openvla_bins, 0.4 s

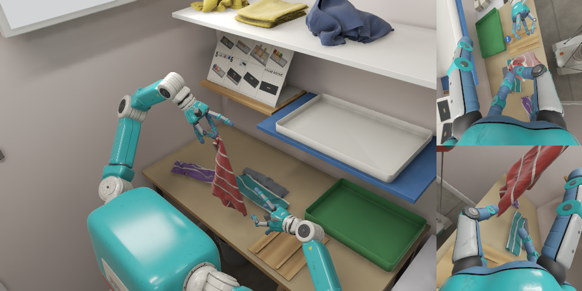R 148 234 1264, -63 -17 76, 73 -46 51, 50, tips 0 -32 123, 96 0 108, 0 32 123, -93 0 111. L -8 -43 1211, 67 69 27, -37 62 -69, 0, tips 0 18 122, 75 0 122, 0 5 122, -75 0 122. Base. Camera 1153, -8 -80 -59

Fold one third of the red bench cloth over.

128 128 128 128 128 128 103 128 128 128 128 128 128 128 128 128 128 128 128 127 127 129 166 164 149 0 128 128 128 128 128 128 128 128 128 128 128 128 128 128 128
